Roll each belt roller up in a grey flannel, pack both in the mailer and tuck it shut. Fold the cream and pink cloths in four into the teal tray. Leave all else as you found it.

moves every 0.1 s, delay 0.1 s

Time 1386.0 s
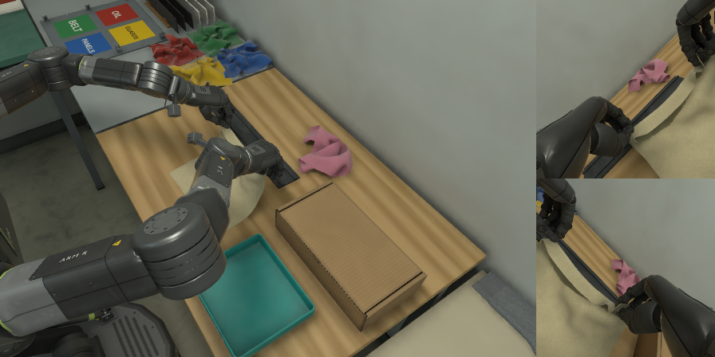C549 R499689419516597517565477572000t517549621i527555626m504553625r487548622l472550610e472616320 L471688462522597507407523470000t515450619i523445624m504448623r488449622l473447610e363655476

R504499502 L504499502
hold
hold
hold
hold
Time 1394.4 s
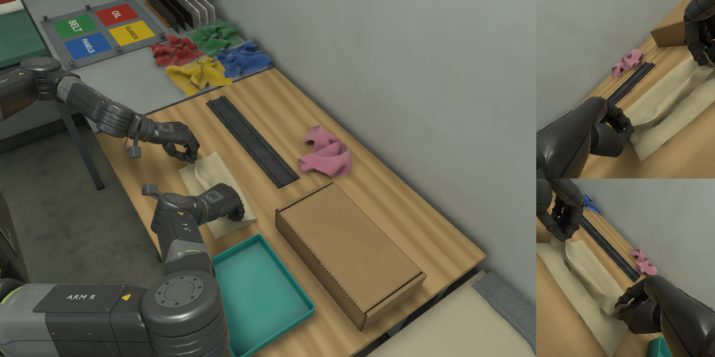C549 R474700397514597520555476580000t517549621i527555626m504553625r487548622l472550610e475624298 L447701442517598506408518467000t515450619i523445624m504448623r488449622l473447610e352661478

R499495498500485500500e498498485 L500493501498501505500
R499495498500485500500e498499487 L501493501498501505500e502494501
R499497497500484500500e497496490 L500496500498501505500e506497500
R498498496500483500500 L499497500499501504500
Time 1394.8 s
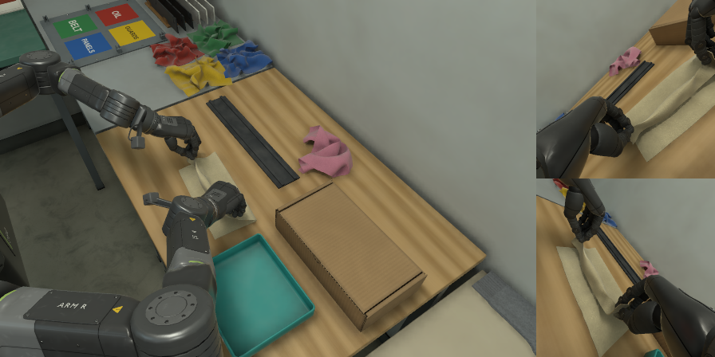C549 R474699396509597522536476590000t517549621i527555626m504553625r487548622l472550610e474623293 L447698442510599503406510468000t515450619i523445624m504448623r488449622l473447610e354658478

R497498496500482500500m501492496e496487497 L499496499499500504500
R496497495500482500500e495480503 L498496499499500504500
R496498494500483500500 L497498499499501504500
R497496496501484500500 L498496499499501503500
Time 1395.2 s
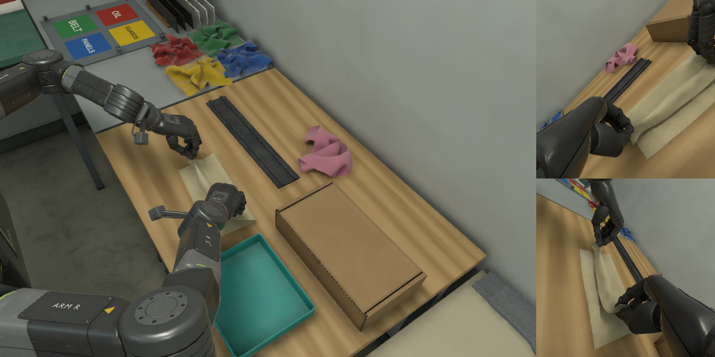C549 R473698394503597524512476596000t517549621i527555626m504553625r487548622l472550610e471615294 L446697442504600501405504468000t515450619i523445624m504448623r488449622l473447610e356657479

R497498497501487500500 L497499499499500503500
R497498497500491500500e498491506 L498498499499500502500
R498500496499495500500
hold
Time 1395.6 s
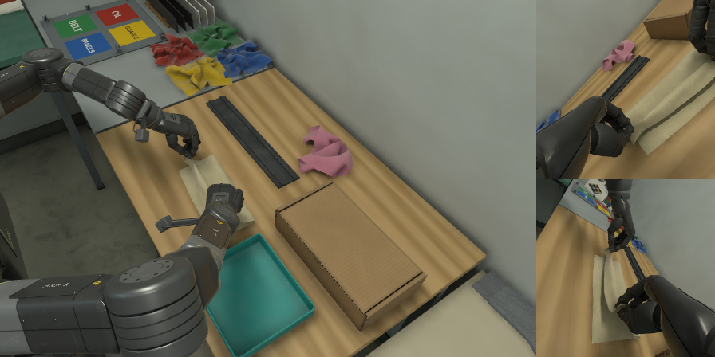C549 R472697393500597525496475597000t517549621i527554626m504553625r487548622l472550610e470609297 L446697441500600500405500469000t515450619i523445624m504448623r488449622l473447610e356656478

hold
hold
hold
hold
R498498500 L499499500
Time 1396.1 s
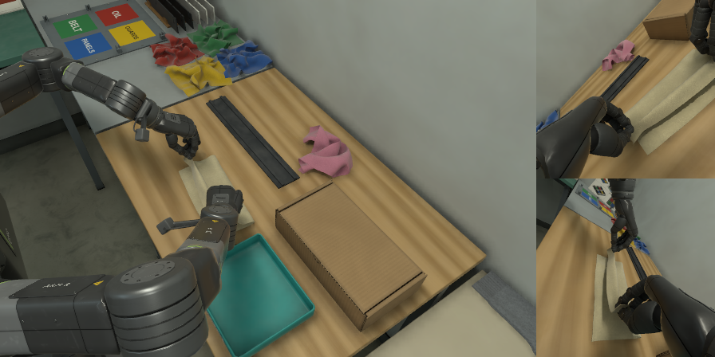C549 R472698393499597524495476597000t517549621i527554626m504553625r487548622l472550610e470610297 L445697441500600499405500469000t515450619i523445624m504448623r488449622l473447610e356656478

R498498501 L499499501
hold
hold
hold
R503495502 L503495502
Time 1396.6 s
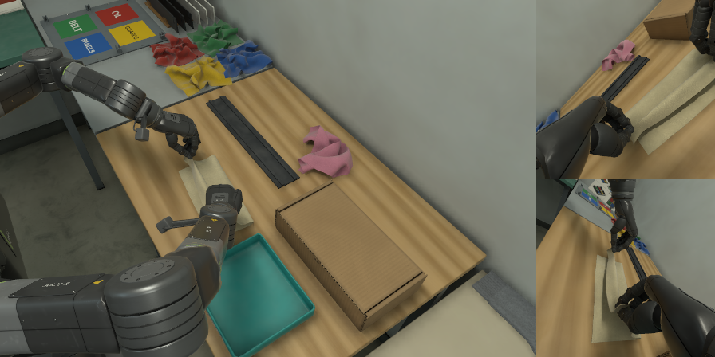C549 R472698393499597524495476597000t517549621i527554626m504553625r487548622l472550610e470609297 L445697442500600500405500469000t515450619i523445624m504448623r488449622l473447610e356656478

R507491505499501500500e498493506 L508491505
R512487507498502500500e497491508 L513488508501500500500
R514485508498502500500e496489509 L515488509
R515484509e496489510 L516487510
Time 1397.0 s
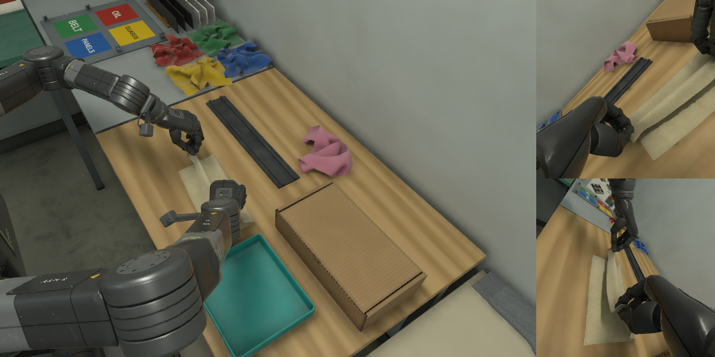C549 R475694395499597522497478597000t517549621i527554626m504553625r487548622l472550610e469606300 L450694444500600500405500469000t515450619i523445624m504448623r488449622l473447610e359654478

R513486509499501500500e497492510 L516488510
R513489509e499496509 L515491510
R514490509e500499508 L515493509
R514491509500500499500e501501508 L515494509
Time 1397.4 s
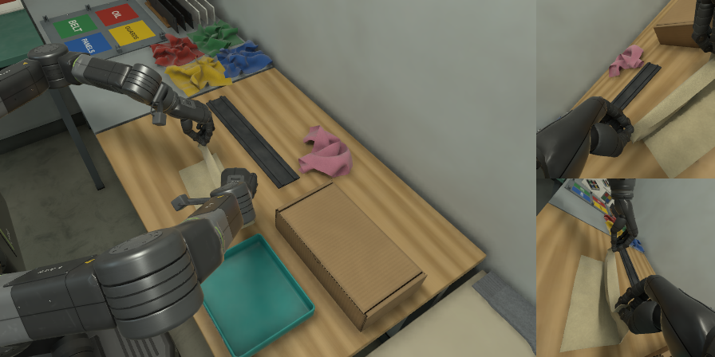C549 R482689399499598521498479598000t517549621i527554626m504553625r487548622l472550610e468604304 L456690449500600500405500469000t515450619i523445624m504448623r488449622l473447610e364652477

R514493508 L515495509
R514493507 L514495509
R512494506 L512496508
R508495505 L509496506
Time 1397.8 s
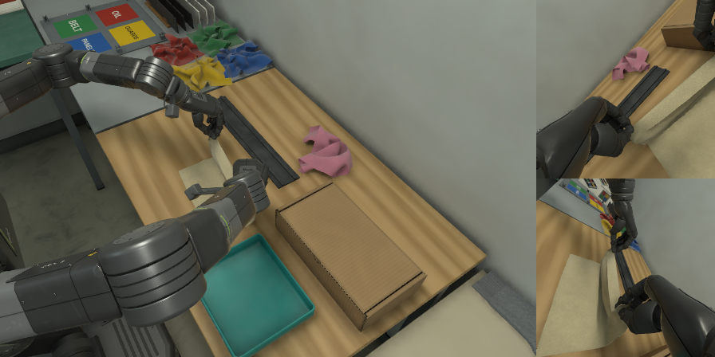C549 R488687403500598521498479598000t517549621i527554626m504553625r487548622l472550610e469604307 L463688452500600500405500469000t516450619i523445624m504448623r488449622l473447610e368651475

R505497504 L505497504
R501499501 L501499500
R498500498 L497501498
R494502496 L494502496
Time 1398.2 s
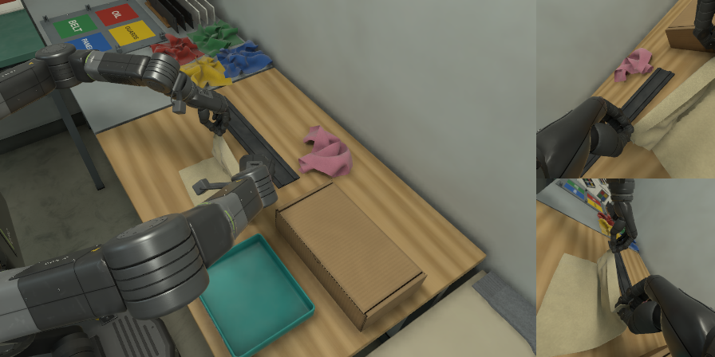C549 R490686404500598521498479598000t517549621i527554626m504553625r487548622l472550610e469605308 L465688454500600500405500469000t515450619i523445624m504448623r488449622l473447610e368651475

R492503495 L492503495
R491504494 L491504494
R490505493 L490506494
R489507493 L489506494
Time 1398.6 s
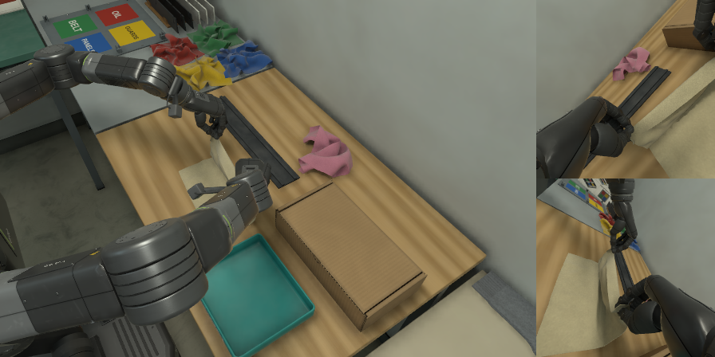C549 R487688402500598521498479598000t517549621i527554626m504553625r487548622l472550610e469605306 L462690452500600500405500469000t515450619i523445624m504448623r488449622l473447610e366653475

R489507493 L489506493
R488508493 L489507493
R487510492 L488509492
R486512491 L487510492e492502503
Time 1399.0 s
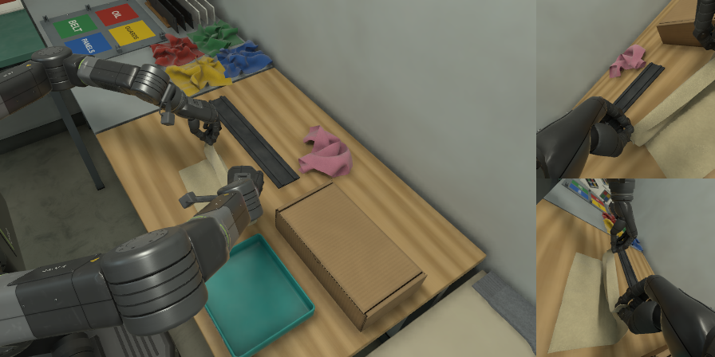C549 R482692399500598521498479598000t517549621i527554626m504553625r487548622l472550610e469606303 L458693449500600500405500469000t516450619i523445624m504448623r488449622l473447610e363655476

R485513491 L487511491
R485512491 L488511492
R487512492 L488511492
R488510493 L489509493
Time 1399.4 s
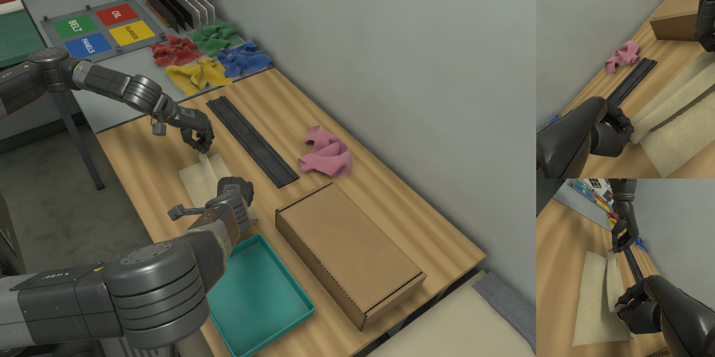C549 R476697396500598521498479598000t517549621i527554626m504553625r487548622l472550610e470609301 L453698446500600500405500469000t515450619i523445624m504448623r488449622l473447610e360657477

R489508493 L491507494500501501500
R490507494 L492507494
R491507494 L492507495499500502500
R491507495 L492506495
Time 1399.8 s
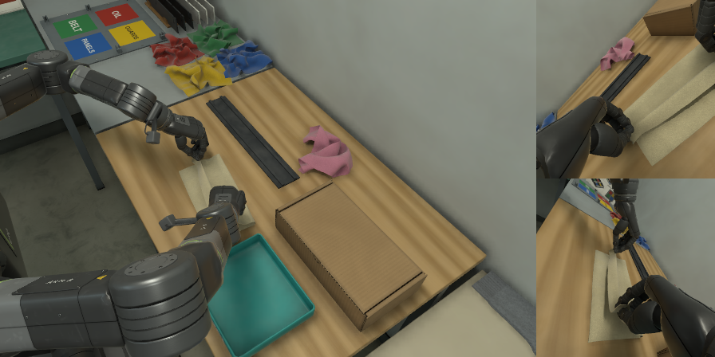C549 R472701393500598521498479598000t517549621i527554626m504553625r487548622l472550610e471611299 L449702443499600500405499470000t515450619i523445624m504448623r488449622l473447610e358658477

R492505495 L493504496
R493504496 L494503497500500501500
R495503497 L496502498
L498501498500500501500
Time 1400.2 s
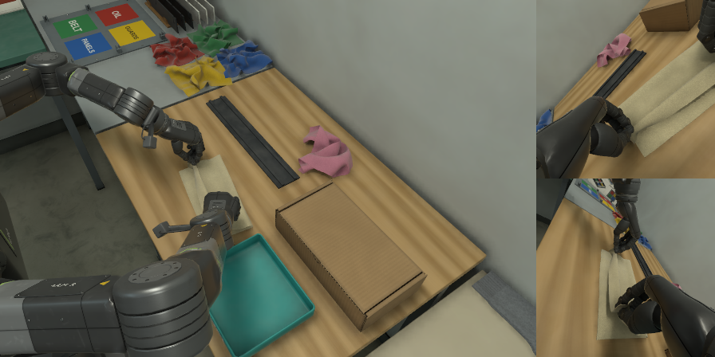C549 R470704392500598521498479598000t517549621i527554626m504553625r487548622l472550610e471613298 L447704442497600500405497469000t515450619i523445624m504448623r488449622l473447610e358659477

hold
hold
hold
R498500499499499500500 L498500498500501499500
R497501498498498500500 L496501497500503497500
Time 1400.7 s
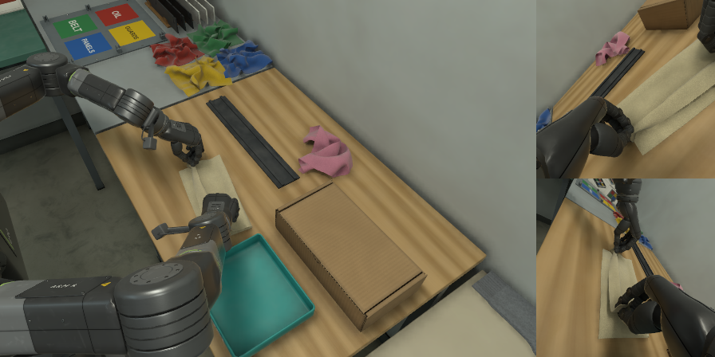C549 R469704391500598521498479598000t517549621i527554626m504553625r487548622l472550610e471612298 L447704441497600499405497469000t515450619i523445624m504448623r488449622l473447610e358659477

R496502498498497500500 L494503496501504496500
R496503499498496500500 L494503496501505496500
R496503499499496500500 L495503496500505497500
R498502498499497500500 L496503497500503498500
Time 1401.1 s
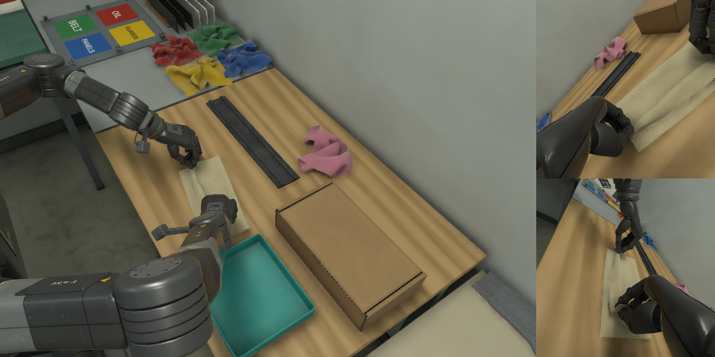C549 R468706391499598518493482598000t517549621i527554626m504553625r487548622l472550610e471612300 L445706440502600500403502475000t515450619i523445624m504448623r488449622l473447610e354661478

R499500498
R499499499 L498500499
hold
hold
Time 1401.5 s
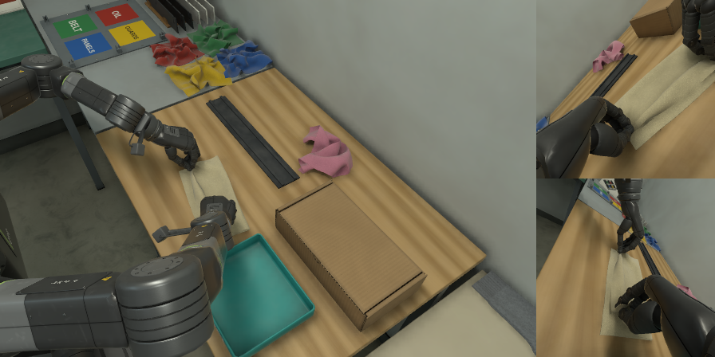C549 R468706390498598517491483598000t517549621i527554626m504553625r487548622l472550610e471612300 L444706439503600500403503477000t516450619i523445624m504448623r488449622l473447610e353661478

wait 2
Lt503483491
Rt502518491i493485493m501494497r500501500l500501500 Lt503486493i498513495m500503499r500499500l499499500
R500499498t500505497i494491496m501498498r500505500l500505500 L498500500t501499499i498506498m500499500r500495500l499496500
R500499497t499489502i495502499m500505500r501506499l500509500 L497500499t500512504i499498500m500494502r500492500l500495500
R499499497t499487503i498501499m500503500r500507500 L497500499t499515505i499497501r500493500l501495500
R499499497t500480504i498507499m500508500r500508500l500507500 L497500499t500519505i499493501m500490502r500493500l500492500
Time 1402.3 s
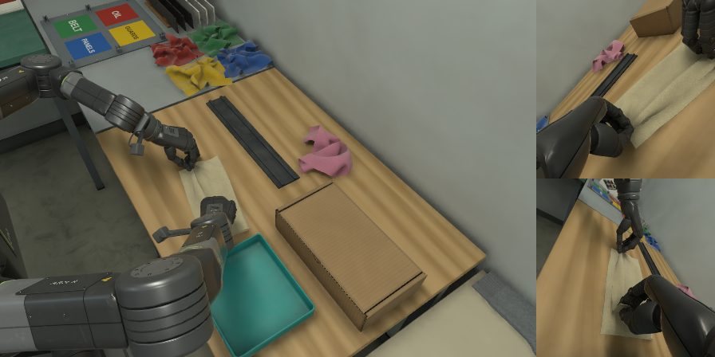C549 R468706390498598517491483598000t515545621i522557626m504556625r488553621l472556610e471612299 L444706439503600500403503477000t515455621i522444625m504445624r488444621l473443609e352661478

R500499497t500488503i498504500m500504501l500505500e500501496 L497500499t500510502i499494501m500493501r500497500l500495500
R500498496t500491501i499507501m500507501r500509500l501507500e500503495 L496500499t500507500i499491500m500492500r500495500l500494500
R499498496t500498500i500503501m500503501r500505500l500505500e500502495 L496499499t500501500i499495500m500496501r500498500l500498500
R499498497t500496500i501506500m500506500r500507500l500507500e500501496 L496499499t500504500i499491500m500493501r500494500l500494500
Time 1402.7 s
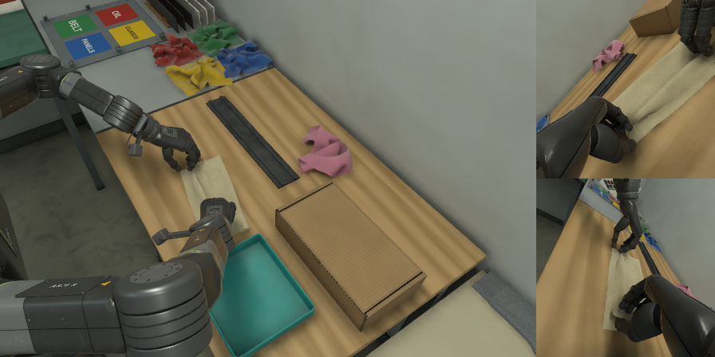C549 R468706388498598517491483598018t515530625i521563626m504563626r488562621l473564610e471613297 L443707439503600500403503477018t515469624i521437625m504436625r488438621l473436610e351661478

R499498497t500500499i500501500m500501500r500502500l500502500e500501496 L497499499m500495500r500497500l499496500
R500496496t500497500i500504500m500503500r500504500l500504500e499500494 L497497499t500503500i500494500m500495500r500496500l500496500
R501492495i500501500r500501500l500501500e498499493 L498493500t500502500
R500488495t500497500i500503500m500503500r500503500l500503500e497496492 L498489500t500502500m500501500
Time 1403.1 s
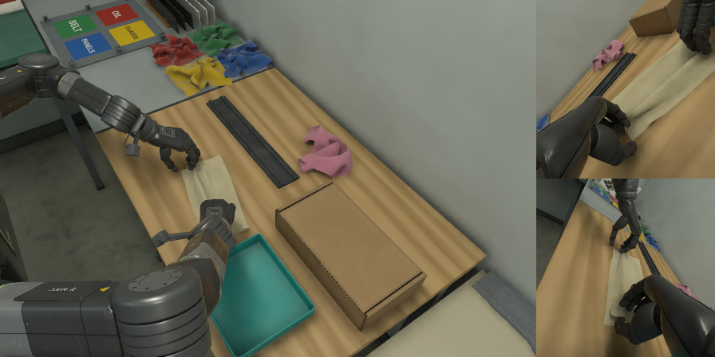C549 R468705387498598517491482598024t515528624i521566626m504566626r487567621l472569610e471613295 L441706439503600500403503477028t515472625i520429625m504430626r488433621l473431610e351661479

R500484496i500501500e495491492 L498485500500501499500t500502500i501502500r500499500l500499500
R499480498i500501500e494489493 L497482501500503499500i501503500m500502500r500499500
R499478499t500499500i500501500e494489492 L496479503501505499500t500502500r500498500l500498500
R499473500e493487492 L496475504501508498500t500501500r500499500
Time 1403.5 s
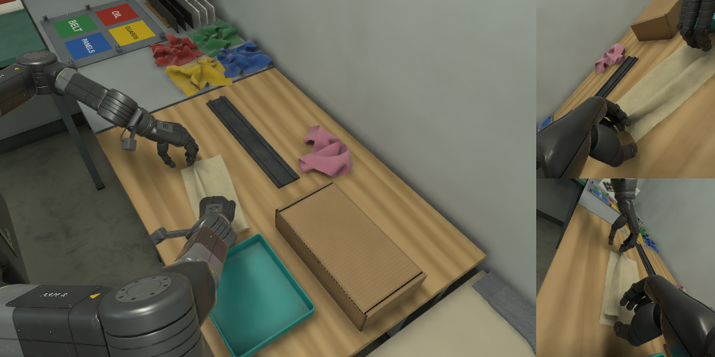C549 R468698386498598518491482598028t515525624i521568626m504569626r487569621l473571610e469609291 L441700439504600500402504480028t515474624i521431625m504431626r488432621l473430610e349657480

R498473499t500499500m500501500r500501500l500501500e492486492 L496475504500510498500t500501500r500499500
R498476499e492487493 L496479504500510498500i500499500m500499500
R499481499e494492495 L496483504501508498500
R500489499e497496497 L498490502
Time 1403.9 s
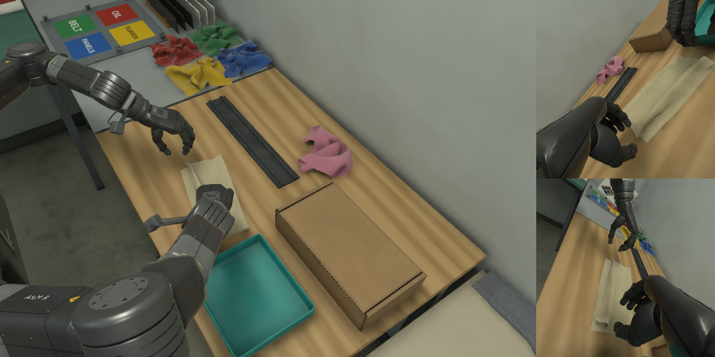C549 R468688386499598517491482598030t515525624i521569626m504569626r487570621l472572610e465603288 L439691441507600501400507493029t515475624i521431625m504431626r488431622l473429610e345653482

Re499499499
hold
hold
hold
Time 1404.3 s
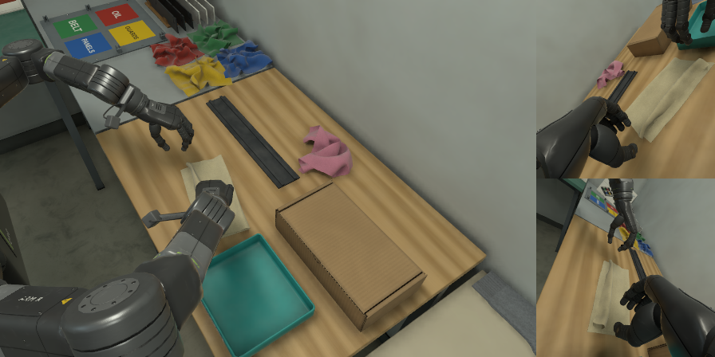C549 R468687386498598517491483598030t515524624i521569626m504569626r487570621l472572610e465603288 L439690442507600501400507495030t515475624i521430625m504430626r488431622l473429610e345653482

R497499501t500499500i500501500 L501499499500503500500t500501500r500499500l499499500
R496500503499499500500m500501500r500501500l500501500 L504499498500505500500t500502500i500499500m500499500l499498500
R496501504499498500500i500501500 L508500498500507500500r500499500
R496502505499497499500t500499500i500501500m500501500r500501500l500502500 L509500497499509500500r500499500
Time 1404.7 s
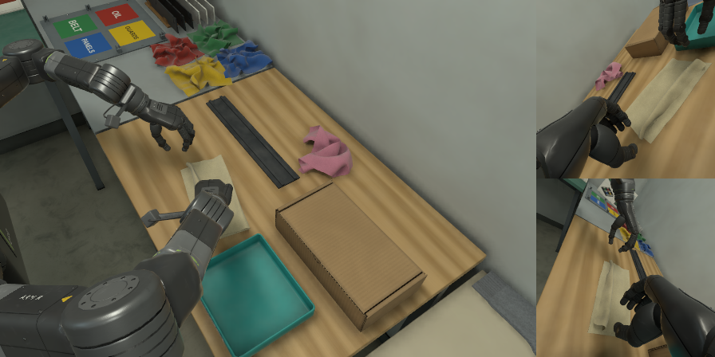C549 R467687386498599517490483598031t515524624i521570626m504570626r487571621l472572610e465603290 L441690441507600501400507500031t515476624i521430625m504430626r487430622l472427610e346653481

R495502505499497499500 L511500497500511500500r500499500
R493502506499497499500t500498500i500501500m500501500r500501500 L512500496500512500500t501501500i500499500m500499500r500498500l500499500
R493502506500496499500 L513500496500513500500r500499500
R493502507500496499500i500501499m500502499r500501500l500501500 L513500496500514500500t500502500i500499500r500499500l500499500
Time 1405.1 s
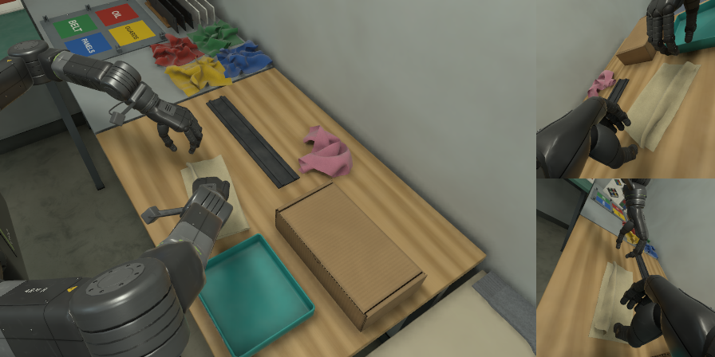C549 R465688389499599515486485598033t514523624i521571626m504571626r487572621l472574610e466603293 L446690440507600499401507516033t515477624i521429625m504429626r487428622l472426610e350653481

R493503507499496499500r500501500 L514500495500514499500t500501500
R493503508499496499500t501499500i500502500m500501500r500501500l500501500 L514500495500514499500t500501500i500499500m500499500r500499500l500499500
R493503509499496499500r500501500 L514501495499514500500t500501500
R493503509499496499500t500498500m500501500r500501500l500501500 L514501494499514500500i500499500m500498500r500499500l500498500
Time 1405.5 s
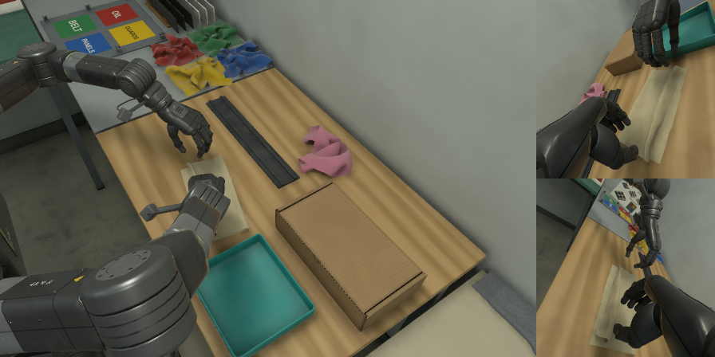C549 R463690392499599514479486597036t515522624i521572625m504573625r487573622l472575610e467604298 L452691438507600497407507536035t515478624i521428625m504428626r487427622l472426610e356654479

R494503508499496499500t500499500 L513501493500513500500t500501500i500499500r500499500
R494503508499496499500 L512501493501513500500
R494503509499496498500 L512501493500513500500e518500493
R494503510499497498500 L513502491500513500500
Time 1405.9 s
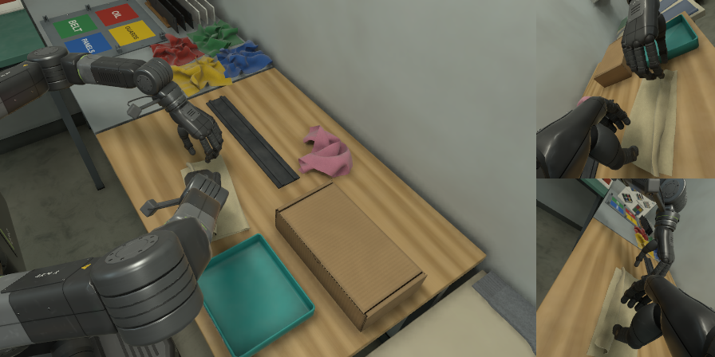C549 R460692396500599512474488596038t515521624i521573625m504573625r487573622l472575610e468604304 L458692435505600496416507553037t515479624i521427625m504426626r487426622l472424610e364655476

R494503511499497499500 L513503490500513500500
R493504512499496499500 L514503488500514500500
R493504512499496499500 L515504487500514500500
R493504513499496498500e503507515 L515504485501515500500
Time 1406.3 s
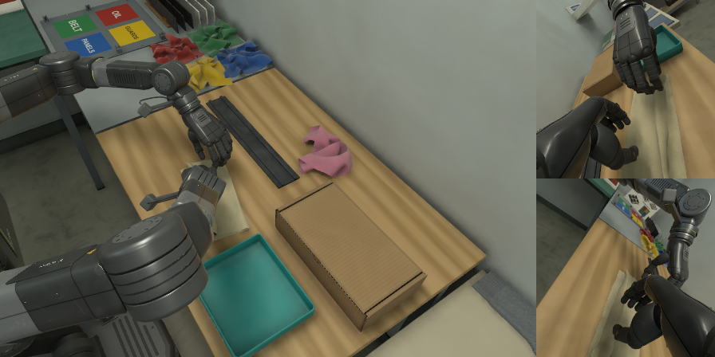C549 R458694401501599510468491594038t515521624i521573625m504573625r487573622l472575610e469605311 L464693431504600495428507569038t515479624i521427625m504426626r487426622l472424610e373656471

R492505513499496498500e502506516 L514505486501515500500
R493505513499496498500e501505517 L514505487501514500500
R493505512499496499500e500504517 L513506487500513500500
R493505511499496499500e500504515 L512505487500512500500
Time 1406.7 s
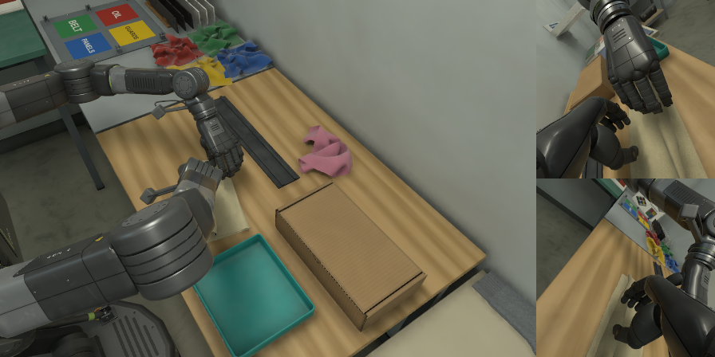C549 R456696406503600508463493593038t515521624i521573625m504573625r487573622l472575610e469607317 L470696426503600495444506583038t515479624i521427625m504426626r487426622l472424610e384657464

R494505509 L510506489501510500500
R495506508500498499500 L508506491501508500500
R497506505500498499500 L505506494501506500500
R497506503 L503506496500504500500
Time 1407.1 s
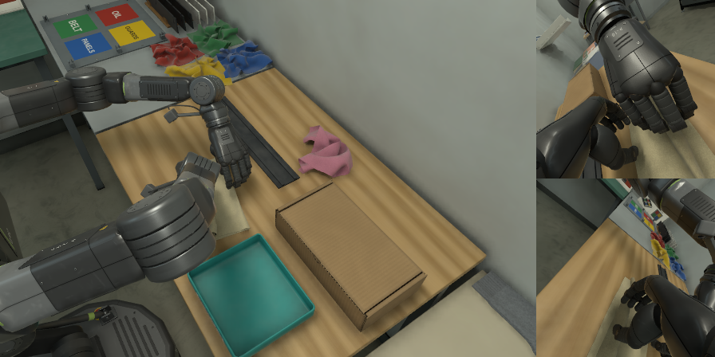C549 R454699410504600508459494591038t515521624i521573625m504573625r487573622l472575610e469608322 L474699421501600495456505590038t515479624i521427625m504426626r487426622l472424610e390658458

R498507501 L501507498
R499508500 L500508499
R499509500 L499509499
R499509500 L499510500
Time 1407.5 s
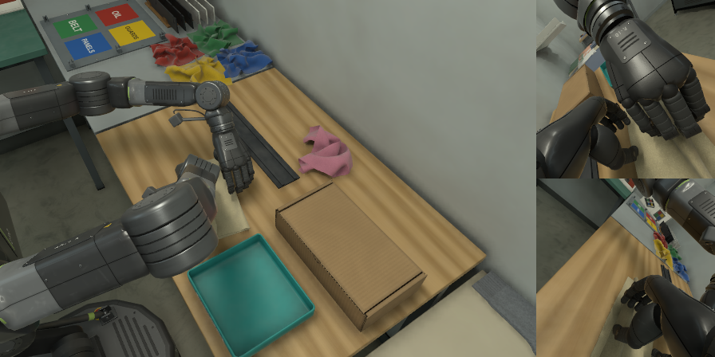C549 R453702411504600508458495591038t515521624i521573625m504573625r487573622l472575610e469610324 L475702421501600495458505591038t515479624i521427625m504426626r487426622l472424610e391659456

R499508500 L499508500
R499506499 L499505500
L499502499
hold
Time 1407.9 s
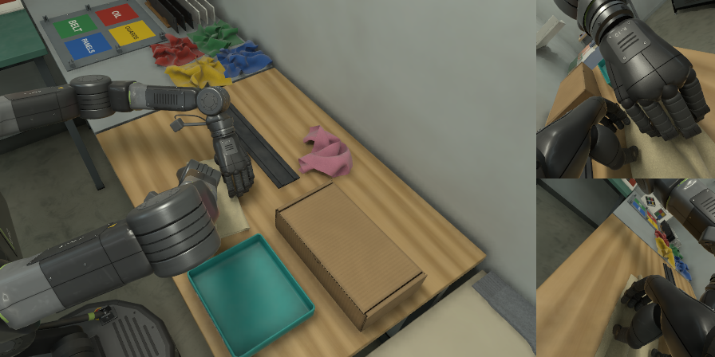C549 R453706411504600508458495591038t515521624i521573625m504573625r487573622l472575610e470612325 L475706421501600495458505591037t515479624i521427625m504427626r487426622l472424610e391661456

hold
L499500500
L497500500
R500500501 L495499498m500500499
R500501501 L494500498
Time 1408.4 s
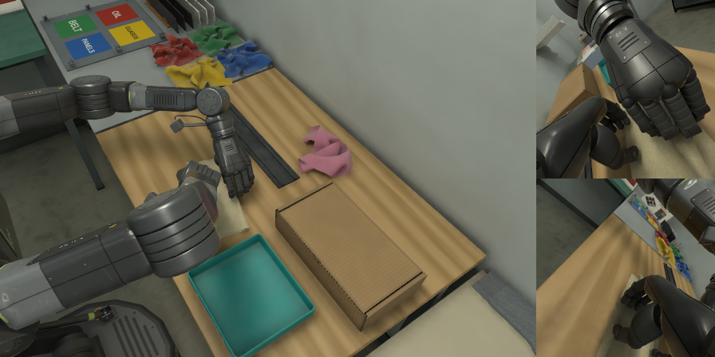C549 R453706411504600508458495591038t515521624i521573625m504573625r487573622l472575610e470612325 L475706421501600495458505591037t515479624i521427625m504427625r487426622l472424610e391661456

R499502500 L497502499
L498502500m500500501
R499501499 L499501499m500500501
hold
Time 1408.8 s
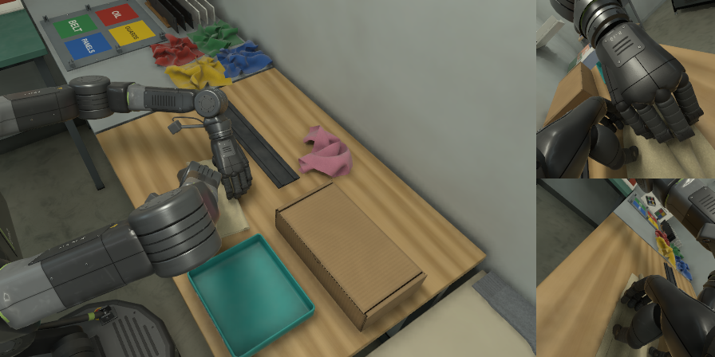C549 R454707411504600508458495591038t515521624i521573625m504573625r487573622l472575610e470613325 L474707420501600495458505591037t515479624i521427625m504427625r487426622l472424610e390662457

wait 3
R499501500 L499501499
R499502500 L499503499
L499504499
Rt500499501
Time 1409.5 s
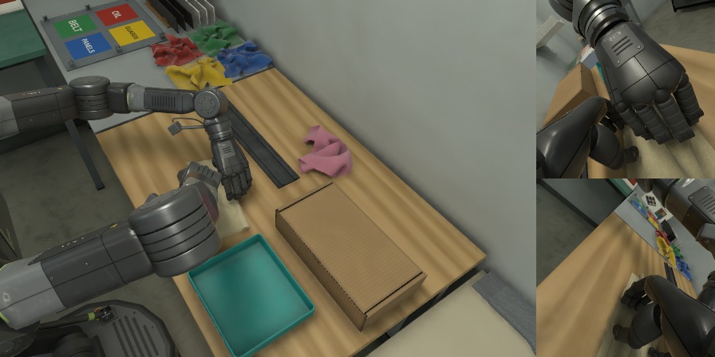C549 R454707411504600508458495591038t515520624i521573625m504573625r487573622l472575610e470613326 L474707420502600495458505591038t515480624i521427625m504427625r487426622l472424610e390662457

R499503500t501499501 L499504500
hold
R500503499
hold
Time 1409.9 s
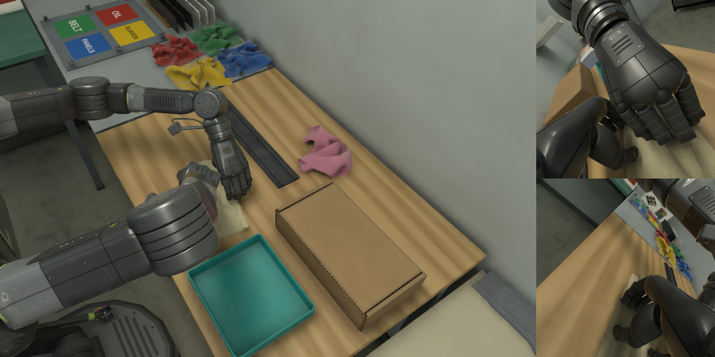C549 R453707411505600507458495591038t515520625i521573625m504573625r487573622l472575610e470613326 L474707420501600495458505591038t515480624i521427625m504427626r487426622l472424610e390662456

hold
Rt501500500 Lt501500500
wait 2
Rt501503500i500499500r500496500l500496500 Lt501498500i500501500m500501500r500504500l500504500
R499502499t501507499i500496499m500499500r500495500l500495500 Lt501493499i500504499m500502499r500506500l500507500
Rt501511498i500494499m500498500r500495500 L499503500t501488498i499506499m500504499
Rt501510498m500497500l500497500 Lt501487498i499506499r500503500
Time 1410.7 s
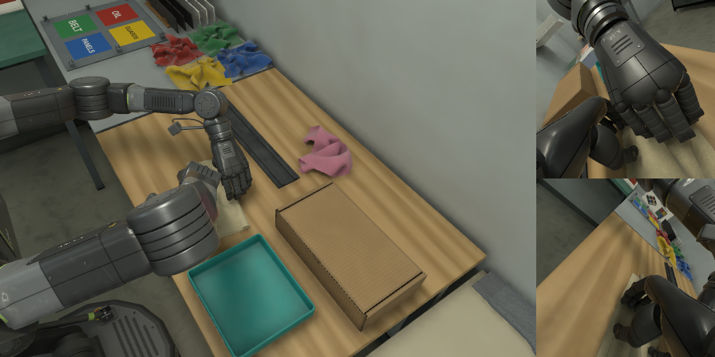C549 R454707411504600507458495591030t515526624i521569625m504573625r487569622l472571610e470613326 L474708420501600496458505591030t515475623i521430625m504429625r487431622l472430610e390662456

Rt501512497i500494499m500496499r500498500 Lt501486497i500507499m500505499r500502500l500502500
R499501500t501507498r500498500l500497500 Li500506499m500504499r500503500l500503500
R499501500t501503500i500498500r500497500 L499502500t500497500i500503500m500503500r500504500l500503500
R499501500t500498502m500499501r500497500l500497500 L499502500t500503502r500504500l500504500
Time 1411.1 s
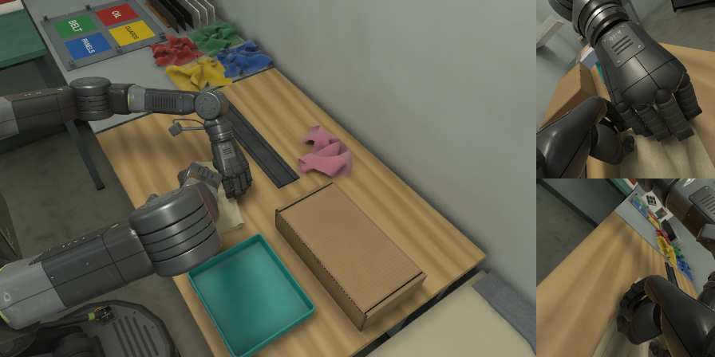C549 R454708411504600508458495591016t515536621i521564624m504569624r487566622l472568610e470613326 L474708420501600495458505591011t516462621i521437624m504434624r487435622l472433610e390663456

Rt500495502i500502501 L498502500t499506502i500499501m500501501r500503500
R499502500i500501501r500498500l500498500 L498503500r500503500l500503500
Rt500495502m500499500r500498500l500498500 L499504501t500506502m500501501l500502500
R500503499t500495502 Li500498501r500502500
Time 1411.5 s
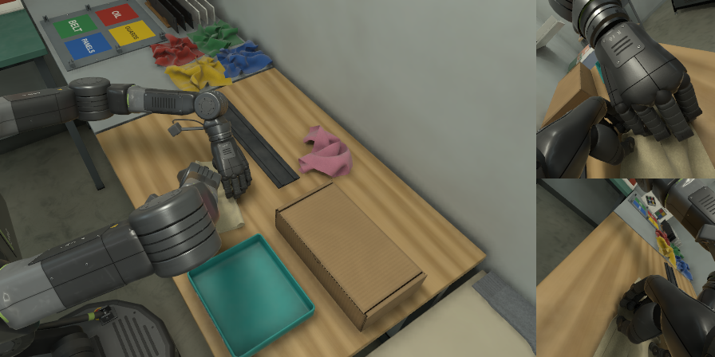C549 R453708411504600508458495591017t515534622i521565625m504568625r487563622l472566610e470613326 L474708420502600495458506591014t516465622i521437624m504435625r487439622l472437610e390663456

Rt500495502 Lt500506502r500501500
Rt500493501i500502500r500502500l500502500 Lt499507502i500497501m500499500r500497500l500497500
Rt500491502r500505500l500505500 Lt499509502i500496501m500497500r500493500l500493500
R500503499i500503500r500506500l500506500 Li500495501r500492500l500493500
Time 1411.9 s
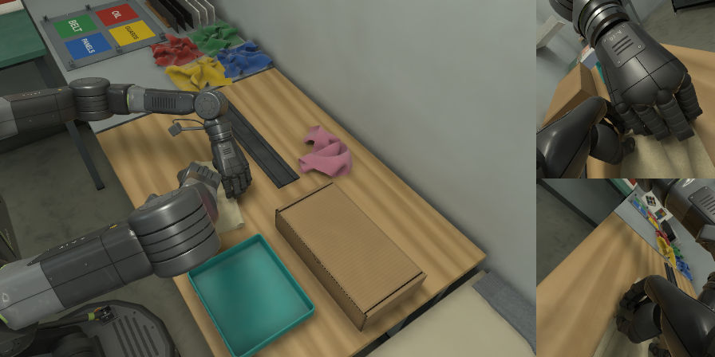C549 R453708411504600508458495591018t515534622i521566625m504568625r487565622l472567610e470614326 L474708420502600495458506591016t515466623i521436625m504434625r487436622l472434610e390663456

Rt500490502r500504500 L498504501t499510502i500495500r500495500
Rt500489502 Lt500511502
Rt501496501i500499500r500496500l500496500 Lt500509502i501499500m500501500r500501500l500501500
R500503498t501502500i500497500m500499500r500494500l500494500 L499504501t500506502i500499500m500499500r500502500l500503500
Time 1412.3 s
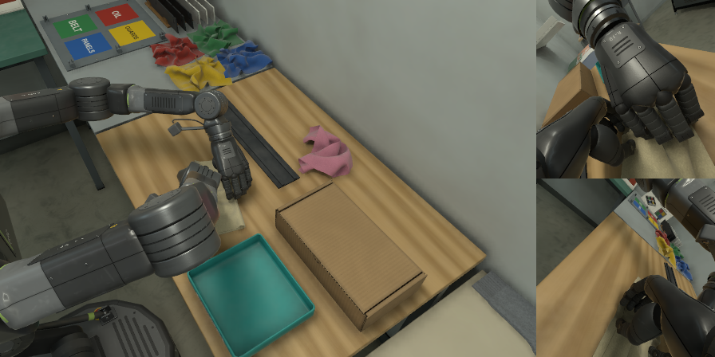C549 R454707411504600508458495591022t514531623i521568625m504568625r487568622l472570610e470613326 L474708420502600495458505591023t515470623i521432625m504432625r487432622l473430610e390662456

Rt502508499i500495499m500498499r500495500 Lt501498501i500502500m500501500r500505500l500505500
R499502499t502509498i500495498m500497499 L498504501500500500500t501493499i500504499m500502499
Rt502512497i500493498m500496499 Lt501487496i500508498m500504499
R499502500 L498503500t501485495i500509498m500505499r500502500l500502500
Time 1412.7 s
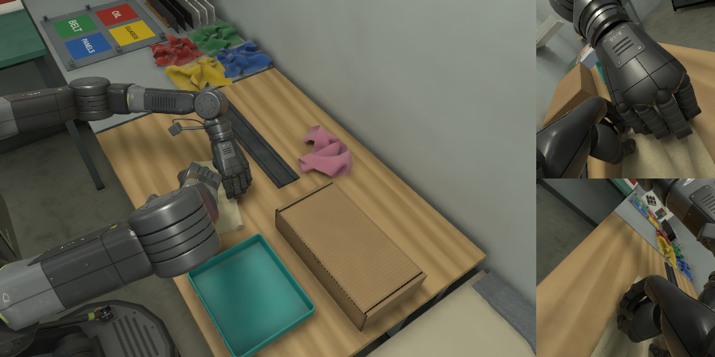C549 R454708411504600508458495591008t516540621i521562623m504565624r487563622l472565610e470614326 L474708420502600495458505591013t515463622i521436624m504434624r487436622l473435610e390663456

Rt501504499r500499500l500499500 Lt501491497i500506499
Rt500500501i500499500r500498500l500498500 L499502500t501497500r500502500l500502500
R499502499t500496502i500501501r500497500l500497500 Lt500501501i500501500r500502500l500502500
Rt499494502i500502501m500500501 L498503500t500504502i500500501r500502500
R499503499t499493502 Lt499505502i500499501m500500501r500502500l500502500
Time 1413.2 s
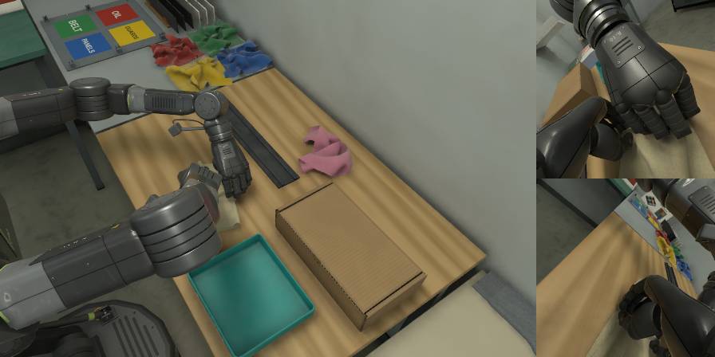C549 R454708411504600508458494591004t516542621i521559624m504563624r487560622l472562610e470614326 L474708420502600495458506591005t516459621i521440624m504438624r487439622l473437610e390663456

Rt499493502i500503501r500499500 L499504500t499506502i500498501
Rt500493503i500504502m500501501 Lt499505502r500502500l500502500
Rt500493503 Lt499505502
Rt500495502i500502501 Lt499505502
R500503498m500499500r500499500l500499500 Lt499507502r500498500l500498500
Rt500500501i500499500m500498500 L498504501t499506502i500497501r500498500l500498500
